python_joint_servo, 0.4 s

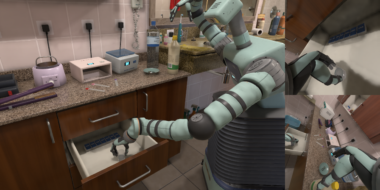R joints 161 71 -66 109 -128 141 -159, 456 -128 646, 0 0 -100, 100 0 0, 81, tips 13 -10 103, 18 89 104, 3 90 105. L joints 77 45 -62 65 51 -50 65, 739 214 41, 0 -1 -100, -100 2 0, 30, tips 13 -15 105, 17 -58 105, 3 -58 105. Torso joints 22. Camera 561 899 673, 9 -91 -41, -100 -10 -1
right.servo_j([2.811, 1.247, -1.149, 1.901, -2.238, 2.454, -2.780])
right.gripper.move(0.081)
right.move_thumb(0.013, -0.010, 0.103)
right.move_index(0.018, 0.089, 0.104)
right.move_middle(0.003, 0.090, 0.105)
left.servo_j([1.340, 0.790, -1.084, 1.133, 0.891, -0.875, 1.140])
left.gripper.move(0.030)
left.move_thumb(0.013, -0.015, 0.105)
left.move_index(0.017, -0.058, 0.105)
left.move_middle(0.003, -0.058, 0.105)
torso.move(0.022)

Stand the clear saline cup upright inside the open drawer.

left.servo_j([1.337, 0.790, -1.084, 1.136, 0.888, -0.874, 1.142])
left.move_thumb(0.013, -0.014, 0.105)
left.move_index(0.017, -0.059, 0.105)
left.move_middle(0.003, -0.059, 0.105)
